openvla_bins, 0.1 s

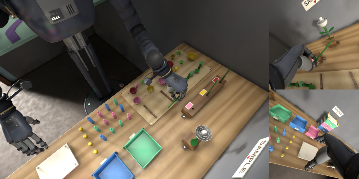R -365 174 556, 10 51 85, 54 70 -48, 96, tips 15 -12 123, 21 106 124, 4 106 125, -13 107 122, -28 104 102. L 200 43 683, 20 64 74, -83 -30 48, 0, tips 15 -38 124, 16 -56 125, 7 -44 66, -9 -41 59, -21 -41 53. Base. Camera 742, -10 -51 -85

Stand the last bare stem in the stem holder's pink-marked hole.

128 128 128 128 128 128 255 128 128 128 128 128 128 128 128 128 128 128 128 128 128 128 132 127 125 116 121 126 0 128 128 128 128 128 128 128 128 128 128 128 128 128 128 128 128 128 128
